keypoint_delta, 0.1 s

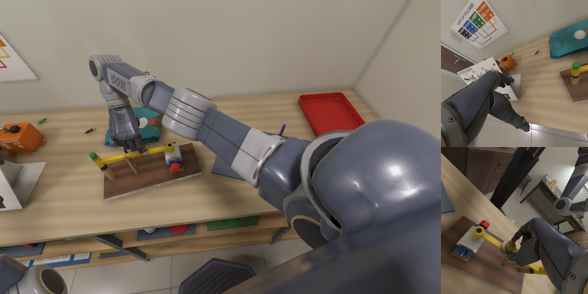R -256 503 381, -1 100 1, 30 1 -95, 12, tips 13 27 125, 16 64 126, 6 44 70, -10 40 63, -22 40 56. L -524 416 214, 0 100 0, 57 0 -82, 96, tips 15 12 123, 21 -106 124, 4 -106 125, -13 -107 122, -28 -104 102. Base. Camera 675, 0 80 60, 100 0 0

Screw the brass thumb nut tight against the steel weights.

R501500501498499506502499493t501495500i498505500m500500500r500500500l500500500 L500500500 B500500500
